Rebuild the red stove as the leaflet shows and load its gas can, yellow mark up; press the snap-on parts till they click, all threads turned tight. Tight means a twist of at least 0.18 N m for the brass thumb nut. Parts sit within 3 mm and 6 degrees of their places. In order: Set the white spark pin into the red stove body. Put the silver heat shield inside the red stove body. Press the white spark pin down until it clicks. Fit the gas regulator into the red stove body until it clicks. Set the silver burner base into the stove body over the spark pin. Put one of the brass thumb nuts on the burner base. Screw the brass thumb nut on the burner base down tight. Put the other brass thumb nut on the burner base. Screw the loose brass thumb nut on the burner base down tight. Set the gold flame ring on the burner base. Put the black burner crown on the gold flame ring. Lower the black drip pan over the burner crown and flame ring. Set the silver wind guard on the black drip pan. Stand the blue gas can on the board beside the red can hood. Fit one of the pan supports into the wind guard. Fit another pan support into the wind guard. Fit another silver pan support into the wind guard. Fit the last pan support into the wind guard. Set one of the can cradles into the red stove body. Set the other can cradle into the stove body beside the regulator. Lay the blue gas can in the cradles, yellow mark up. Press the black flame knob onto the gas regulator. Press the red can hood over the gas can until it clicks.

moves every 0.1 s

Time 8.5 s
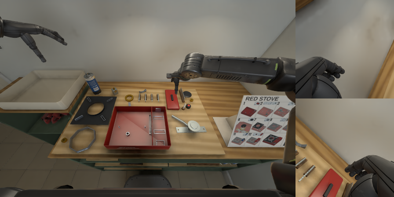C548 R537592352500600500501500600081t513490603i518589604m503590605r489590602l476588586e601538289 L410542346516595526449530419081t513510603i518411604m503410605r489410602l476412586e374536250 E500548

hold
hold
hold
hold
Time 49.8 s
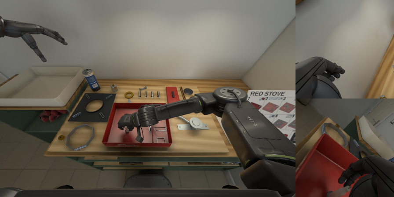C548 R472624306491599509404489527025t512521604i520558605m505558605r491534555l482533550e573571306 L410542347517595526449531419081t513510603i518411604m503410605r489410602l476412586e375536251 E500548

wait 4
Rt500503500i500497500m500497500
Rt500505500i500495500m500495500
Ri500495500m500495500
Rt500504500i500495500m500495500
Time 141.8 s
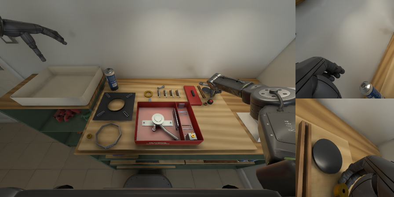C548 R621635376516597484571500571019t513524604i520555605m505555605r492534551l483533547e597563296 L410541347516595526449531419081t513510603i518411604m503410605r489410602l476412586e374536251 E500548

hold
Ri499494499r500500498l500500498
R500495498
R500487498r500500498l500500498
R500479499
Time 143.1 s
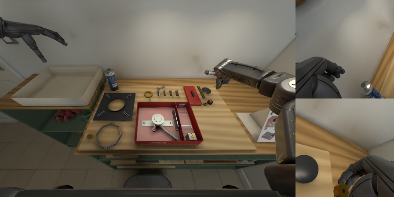C548 R621613376516597485571499571019t513524604i520555605m505555605r492534547l482535543e602551292 L410542347516595526449531419081t513510603i518411604m503410605r489410602l476412586e374537251 E500548

hold
hold
Rr500501499
hold
B495505500
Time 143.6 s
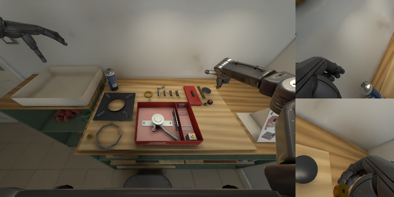C548 R621613376516597484571500571019t513524604i520555605m505555605r491536547l481535543e602551292 L410542347516595526449531419081t513510603i518411604m503410605r489410602l476412586e374537251 E500548

B485513500
B474522500
R496494494 B466530500
B459536500
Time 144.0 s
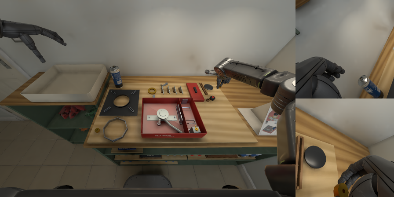C548 R620613375516597484571500571019t513524604i520555605m505555605r491536547l481535543e604550293 L409542346516595526449531419081t513510603i518411604m503410605r489410602l476412586e375537252 E500548

B455540500
B453542500
B455541500
B458537500
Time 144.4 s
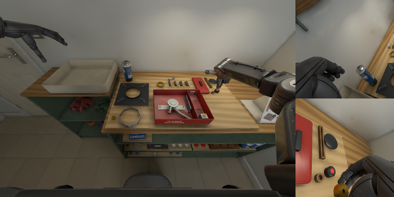C548 R621613376516597484571499571019t513524604i520555605m505555605r491536547l481535543e604551295 L410542347517595526449531419081t513510603i518411604m503410605r489410602l476412586e377537254 E500548

B464532500
B472525500
B481517500
hold
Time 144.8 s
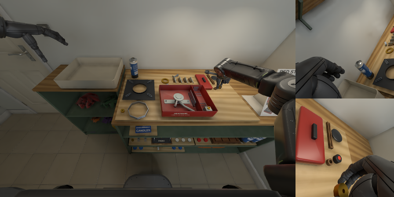C548 R621612377517597485571499571019t513524604i520555605m505555605r491536547l481535543e603551294 L410542348517595526449531420081t513510603i518411604m503410605r489410602l476412586e376537253 E500548

hold
hold
hold
hold
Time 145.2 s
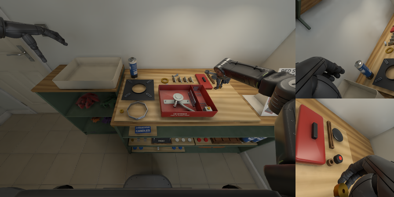C548 R621614376516597484571500571019t513524604i520555605m505555605r491536547l481535543e601551291 L410542347516595525449530419081t513510603i518411604m503410605r489410602l476412586e373537251 E500548

hold
hold
hold
hold
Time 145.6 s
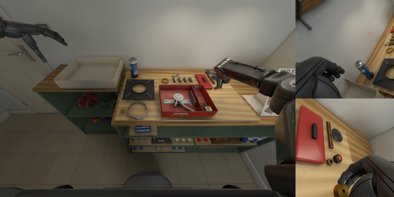C548 R621613376516597484571500571019t513524604i520555605m505555605r491536547l481535543e602551292 L410542347517595526449531419081t513510603i518411604m503410605r489410602l476412586e374537251 E500548

hold
hold
hold
hold
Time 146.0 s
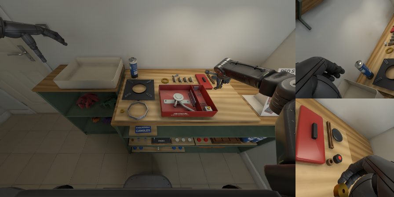C548 R621613376516597484571500571019t513524604i520555605m505555605r491536547l481535543e602551292 L410542347516595526449531419081t513510603i518411604m503410605r489410602l476412586e374537251 E500548

R489495495500492500500
R479491492500483500500
R468487488500474500500
R463486486500470500500
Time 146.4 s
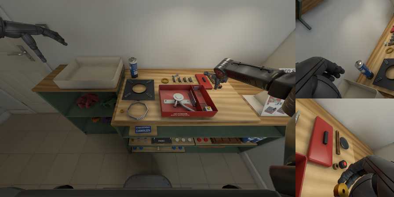C548 R614610374519597488555499583019t513524604i520555605m505555605r491536547l481535543e606548288 L410542347516595526449531419081t513510603i518411604m503410605r489410602l476412586e374537251 E500548

R459487485500468500500
R458489485500467501500e516494481
R457493485500467501500e513493483
R457496485500467501500
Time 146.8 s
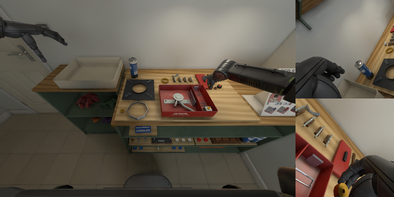C548 R599607370523597496520499598019t513524604i520555605m505555605r491536547l481535543e613546280 L410542347517595526449531419081t513510603i518411604m503410605r489410602l476412586e374537251 E500548

R457500484500467500500
R458504484500467500500
R459509485500467501500
R461514486500467501500
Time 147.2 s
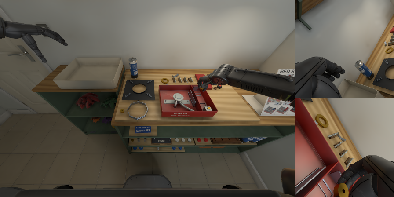C548 R585609365523597505481499598019t513524604i520555605m505555605r491536547l481535543e615546277 L410542347516595526449531419081t513510603i518411604m503410605r489410602l476412586e374537252 E500548

R463519486500466501500
R465523487500467501500
R470526488500471501500e497506505
R475529490500476501500
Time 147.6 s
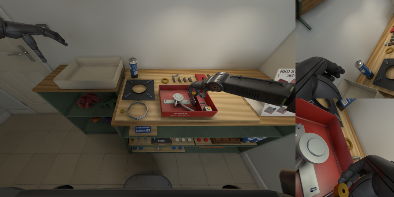C548 R573617362519597513447499585019t513524604i520555605m505555605r491536547l481535543e616549277 L410542347516595526449531419081t513510603i518411604m503410605r489410602l476412586e374537251 E500548

R484530493500485501500
R492529496500492501500
R498520498
Rt501510498i499493498
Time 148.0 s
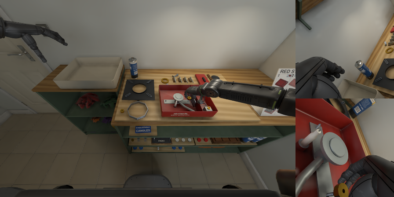C548 R570626361517597515438499579019t513524604i520555605m505555605r491536547l481535543e614552279 L410542347516595526449531419081t513510603i518411604m503410605r489410602l476412586e374537251 E500548

hold
hold
hold
hold
R501504499500500501500
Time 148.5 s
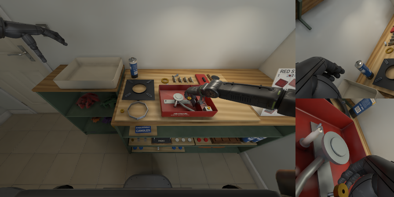C548 R570626361517598515439499579019t513523604i520555605m505555605r491536547l481535543e614552279 L410542347516595526449531419081t513510603i518411604m503410605r489410602l476412586e374537251 E500548

R501508500499500502500
R501511500
R500511499
R500509498
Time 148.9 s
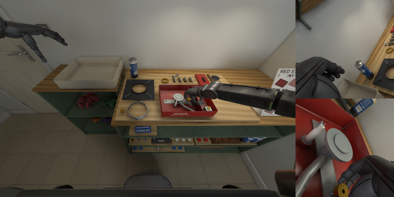C548 R570629361515598514439498579019t513523604i520555605m505555605r491536547l481535543e614554280 L410542347516595526449531419081t513510603i518411604m503410605r489410602l476412586e374537251 E500548

hold
hold
hold
hold
R500500499500508500500
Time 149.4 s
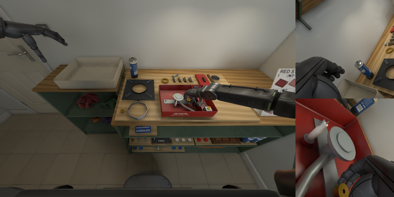C548 R570630361515598514439498579019t513523604i520555605m505555605r491536547l481535543e614554280 L410542347517595526449531419081t513510603i518411604m503410605r489410602l476412586e374537252 E500548

R500500499500516500500
R500500499500521500500
R500500499500523500500
R500500500500524500500e495506506
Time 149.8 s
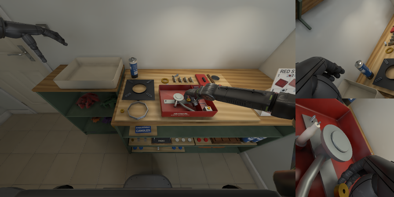C548 R570630361517598510456499590019t511523604i520555605m505555605r491536547l481535543e614556280 L410542347516595526449531419081t513510603i518411604m503410605r489410602l476412586e374537252 E500548

R500500500501524500500t504510497m500495498
R501500500501522500500
R501500499501519500500
R500500499500512500500
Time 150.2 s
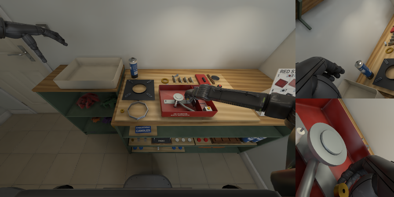C548 R571631361519598506481498598019t513523604i520555605m505555605r491536547l481535543e612558282 L410542347516595526449531419081t513510603i518411604m503410605r489410602l476412586e374537251 E500548

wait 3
Rt502508499i499495499m500496499
Rt501503500i500498500m500499500
Rt500499500i500501500m500501500
Rt500499500i500501500m500501500
R501500499t500498500i500502500m500502500
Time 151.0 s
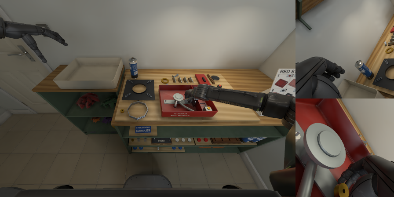C548 R570631361520598505486498599022t512522604i520556605m505557605r491536547l481535543e611559283 L410542347516595526449531419081t513510603i518411604m503410605r489410602l476412586e374537251 E500548

Rt500497500i500502500m500502500
Rt500494500i500506500m500506500r500499501l500500501
Rt500489500i500511500m500511500l500500502
Rt500485500i500515500m500515500r500498505l500499503
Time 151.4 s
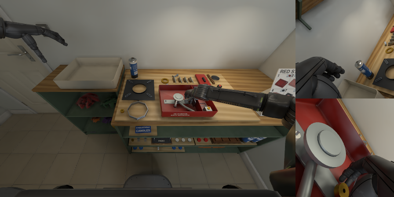C548 R571631361520598504486498599037t512514605i520564606m505565605r491535548l481535544e611559283 L410542347516595526449531419081t513510603i518411604m503410605r489410602l476412586e374537251 E500548

Rt500486500i500514500m500513500r500499504l501498505
Rl501499503
Rm500504500r500500502l500500502
Rr500500502l500500501
hold
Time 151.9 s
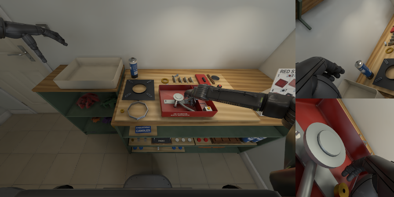C548 R571631361520598505486498599060t512503605i520576606m506575605r491534552l481534548e611559283 L410542347516595526449531419081t513510603i518411604m503410605r489410602l476412586e374537251 E500548

Rr500500502l500500501
R500499499r500500502
R500498499501500500500l500500501
R500497500506498501500
R500495501512496502500r500500501
R500493501517494503500
